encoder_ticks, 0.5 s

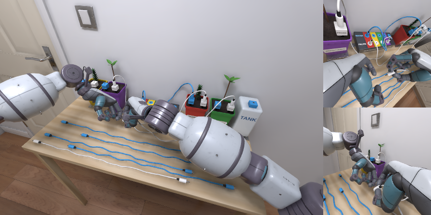R joints 107 23 -71 106 47 -53 67, 744 229 116, 0 54 -84, 88 40 26, 0, tips 23 43 133, 27 71 135, 9 55 80. L joints 112 60 -73 84 122 -82 31, 733 288 98, -64 -59 -50, -74 31 59, 20, tips 24 -30 134, 26 -86 135, 9 -54 93. Torso joints 285. Base. Camera 334 -27 578, 74 18 -65, 25 -97 2
3270,2308,1235,3255,2583,1445,2812,0,23,43,133,27,71,135,9,55,80,3326,2729,1212,3004,3437,1120,2405,20,24,-30,134,26,-86,135,9,-54,93,285,0,0,2048

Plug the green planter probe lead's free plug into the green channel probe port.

3388,2298,1177,3116,2780,1434,2492,0,27,66,120,32,49,121,9,55,79,3367,2809,1236,3155,3263,1208,2272,35,22,-20,140,24,-96,142,9,-54,93,285,0,0,2048
